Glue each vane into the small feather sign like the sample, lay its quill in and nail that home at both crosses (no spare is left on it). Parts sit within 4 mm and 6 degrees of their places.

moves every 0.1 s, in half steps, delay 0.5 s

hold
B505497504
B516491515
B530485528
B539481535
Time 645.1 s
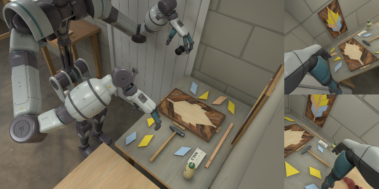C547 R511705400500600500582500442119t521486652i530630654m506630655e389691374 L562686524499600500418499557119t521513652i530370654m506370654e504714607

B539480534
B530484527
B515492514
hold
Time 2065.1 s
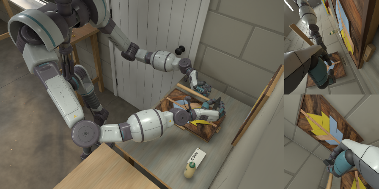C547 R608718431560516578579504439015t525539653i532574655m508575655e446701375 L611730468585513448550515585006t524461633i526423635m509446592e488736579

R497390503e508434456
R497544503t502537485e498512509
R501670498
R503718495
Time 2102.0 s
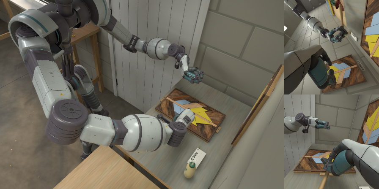C547 R559729418496588548577472557014t537538653i533574654m508572653e445642351 L591699464585513448550515585006t524461633i526423635m509446592e491728595

R483526511473474493500
R483526511473474493500t497534487
R483522511475476493500
R486518510479482494500
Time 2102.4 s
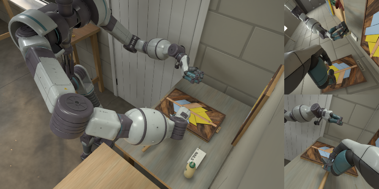C547 R555735420495595530563480575014t537538653i533574654m508572653e450636353 L591699464585513448550515585006t524461633i526423635m509446592e491728595

R490518507484488496500
R493530504
R498540501498498501500t496534487m500491496
R499544498
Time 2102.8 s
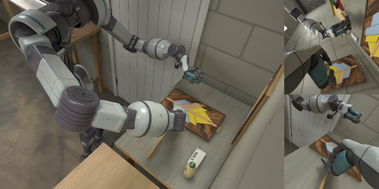C547 R551741421497599510546493588014t537538653i533574654m508572653e455631357 L591699464585513448550515585006t524461633i526423635m509446592e491728595

R502536499498500501500
R502522499
R498514501
R498512501t495533487i498483493
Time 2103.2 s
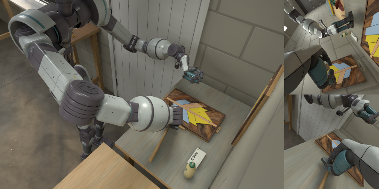C547 R549747422500600501539499592014t537538653i533574654m508572653e458632359 L591699464585513448550515585006t524461633i526423635m509446592e491728595

R500510500
R500506500
hold
hold
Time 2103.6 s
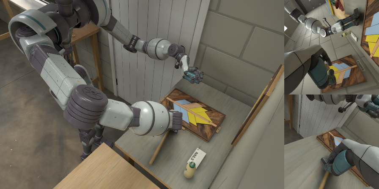C547 R550754422499600501539500592014t537538653i533574655m509572654e459636360 L591699464585513448550515585006t524461633i526423635m509446592e491728595

R500502500t494534487i498482493m499490495
R500504500t496526491i498486495m499492496
Rt498509498i499495499m500497499
Rt500499500i499500500m501500500
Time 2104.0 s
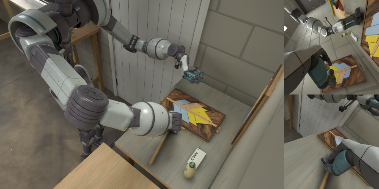C547 R549756422499600500539500592014t537539653i533574654m509573654e459637360 L591699464585513448550515585006t524461633i526423635m509446592e491728595

R500504500i500501500m500501500
Rt499500500m500501500
Rt499500500i500501500m500501500
Rt499498500i500503500m500503500
Rt494494500i500507500m500508500
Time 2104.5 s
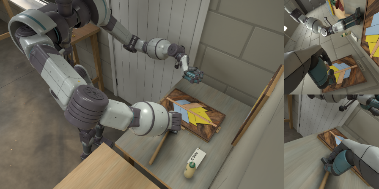C547 R549756422499600500540500592016t538538653i533575655m509573654e459637360 L591699464585513448550515585006t524461633i526423635m509446592e491728595

Rt489490500i501510500m500511501
Rt487487500i501510500m500512501
Rt485489499
Rt486493499m500504500
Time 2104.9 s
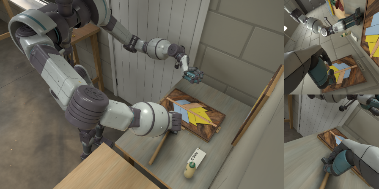C547 R549757422499600500539500592019t538536653i533577655m509575654e459637360 L591699464585513448550515585006t524461633i526423635m509446592e491728595

Rt489496499m500502500
Rt493499499
Rt497501500
Rt500502500
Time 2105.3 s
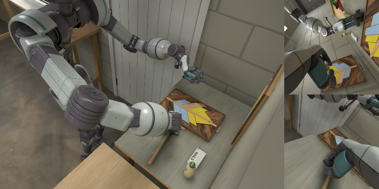C547 R549757422499600500539500592041t527526653i534588655m509587655e459637360 L591699464585513448550515585006t524461633i526423635m509446592e491728595

R500498500t502502501
R500482500t505503501
R500466500t506503501
R500452500t505503500
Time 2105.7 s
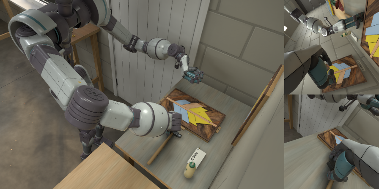C547 R549757422499600500540500592047t515522652i534589655m509590655e459637360 L591699464585513448550515585006t524461633i526423635m509446592e491728595

R500452500
R500454500
R500462500
R499478498
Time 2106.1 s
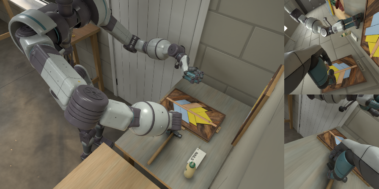C547 R549753422499600500539500592044t519525653i534589655m509590655e459634359 L591699464585513448550515585006t524461633i526423635m509446592e491728595

R500494500
hold
hold
hold
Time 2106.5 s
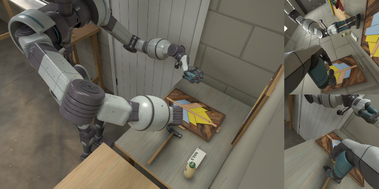C547 R549743422499600500540500592042t521527653i534589655m509590655e457627359 L591699464585513448550515585006t524461633i526423635m509446592e491728595

hold
R500474500 L497502497505498509500t500504500i499496500
R499444496t500498500i500502500m500502500 L492504494511498517500t500508500i499493500
R501420483t500494500i500505500m500505500 L487502491516498525500t500510500i499490500
R501416468500502500500t500491500i500508500m500508500 L485506492519496528500t500511500i499489500
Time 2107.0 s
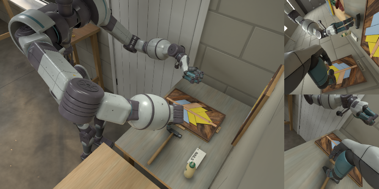C547 R549742422499600500539500592042t521527653i534589655m509590655e457627358 L591699464585513448550515585006t524461633i526423635m509446592e491728595

R502418451499504498500t500489500i500510500m500510500 L486506489521496529500t499511504i498489504
R506420438499506498500t500489500i500511500m500511500 L488506487522496531500t497511510i498492507e536488468
R505426434500506500500t500489500i500511500m500511500 L488506487520496532500t496510515i497490514e538486466
R506432438500506500500t500490500i500510500m500510500 L488506489519496530500t499509514i498490515e539482470
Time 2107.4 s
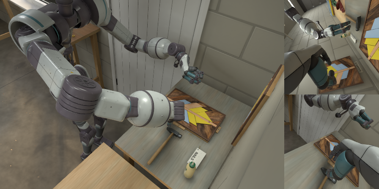C547 R550732421500600500539500592047t521525653i534592655m509592655e454620357 L590700463583525450547515587016t524468633i526416635m509446592e493727593

R506444450 L491504492516498525500t501506509e534482475
R504458465500504500500 L493504496512500519500t502503504i500497504
R501480483 L498502499507500510500
R500492494 Lt501501501
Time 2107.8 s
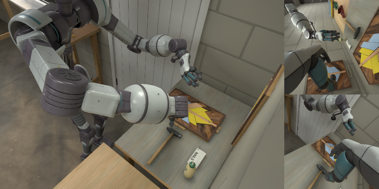C547 R550715409501600500543500590074t521511653i534605655m509605655e446612353 L586702461576550458542512590037t521482643i523402644m509446592e500725587

Lt500502501
Lt499502500
L500500500
Lt499500500
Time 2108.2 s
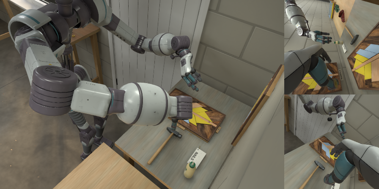C547 R551706401501600500545499589086t521505653i534611655m509612655e442609352 L585703460569563464540509591047t522488653i522394655m509446592e506721584

hold
hold
hold
hold
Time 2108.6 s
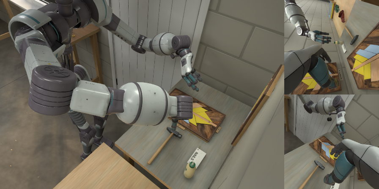C547 R551706401501600500545500589086t521505653i534611655m509612655e442608352 L585704460569563464540509591049t522490653i522394655m509446592e506721583

hold
hold
hold
hold
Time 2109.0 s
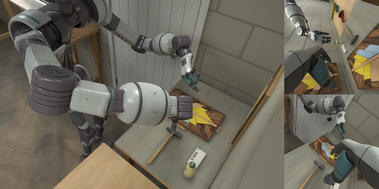C547 R551706401501600500545500589086t521505653i534611655m509612655e442608352 L585704460569563464540509591049t521489653i522394655m509446592e506721583

hold
hold
hold
hold
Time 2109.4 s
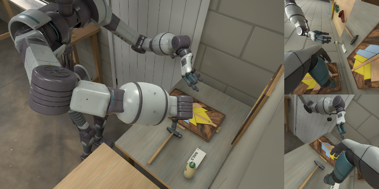C547 R551706401501600500545500589086t521505653i534611655m509612655e442608352 L585704460569563464540509591049t521489653i522394655m509446592e506721583

done
